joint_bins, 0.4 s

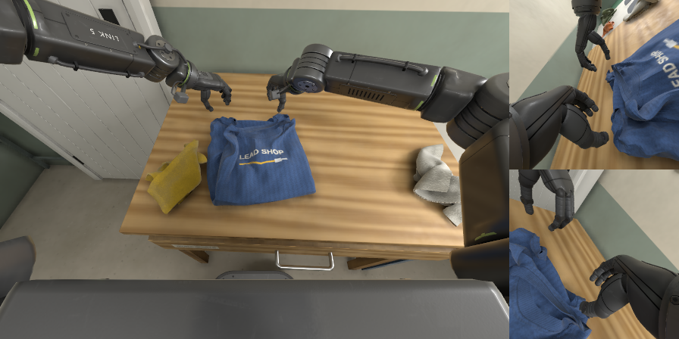R joints 90 35 -95 97 56 -54 51, 608 -63 249, 11 4 -99, 91 39 12, 38, tips 12 14 104, 18 64 105, 3 64 105, -10 64 102, -24 66 92. L joints 122 26 -147 89 -7 18 113, 601 107 248, 13 -5 -99, -49 87 -11, 38, tips 13 -14 104, 18 -65 105, 3 -64 105, -11 -65 102, -23 -66 92. Torso joints 662. Base. Head 0 57. Camera 124 0 637, 54 0 -84, 0 -100 0

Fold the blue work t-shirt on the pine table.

128 148 127 123 156 142 87 119 128 128 128 128 128 128 128 128 128 128 128 128 128 128 128 132 118 131 134 103 143 165 120 128 128 128 128 128 128 128 128 128 128 128 128 128 128 128 128 128 128 128 128 128
